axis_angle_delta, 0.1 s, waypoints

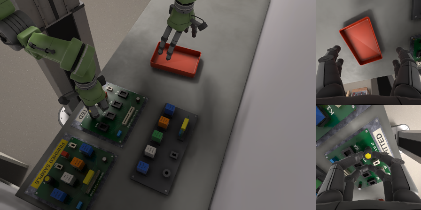R 369 -178 53, 1 0 -100, -98 19 -1, 15, tips 18 -15 145, 18 15 145, -18 4 145, -18 -5 145. L 421 180 127, 0 0 -100, 0 -100 0, 126, tips 18 74 147, 18 -74 147, -18 -74 147, -18 74 147. Base. Camera 760 -361 766, -30 40 -87, 75 66 4

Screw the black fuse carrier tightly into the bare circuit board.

right position: 0.7 -0.4 -0.1; rotation: 0.01 -0.01 -1.00 27.8; gripper: 0.0; thumb: 0.0 3.0 -1.7; index: 0.0 -4.1 -2.7; middle: 0.0 -3.9 -3.0; ring: 0.0 3.9 -3.1
left position: 0.1 0.0 0.0
base: 0.0 0.0 0.0
